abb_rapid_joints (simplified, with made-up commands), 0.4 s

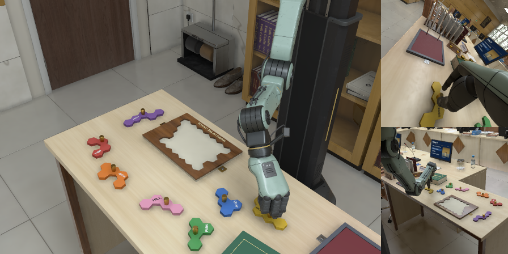R joints -31 26 78 22 -74 -38, 584 403 47, 0 0 -100, 38 93 0, 10, tips 19 36 149, 20 77 150, 8 53 90, -14 49 80. Torso joints 665. Camera 1252 882 940, -49 -62 -60, -78 63 -1
MoveAbsJ [-30.6,26.1,77.9,22.3,-74.3,-37.5], v10, fine, tool0;
g_MoveTo 10.0;
Set_thumb [19.2,36.0,149.1];
Set_index [20.5,77.4,150.2];
Set_middle [8.0,52.8,89.6];
Set_ring [-13.8,48.8,80.1];
Set_torso [665.0];

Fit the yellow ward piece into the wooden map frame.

MoveAbsJ [-30.5,25.7,75.4,22.6,-71.7,-38.8], v50, fine, tool0;
g_MoveTo 3.4;
Set_thumb [19.2,38.3,148.1];
Set_index [21.9,69.3,150.3];
Set_middle [8.0,52.8,89.7];
Set_ring [-13.8,48.8,80.2];
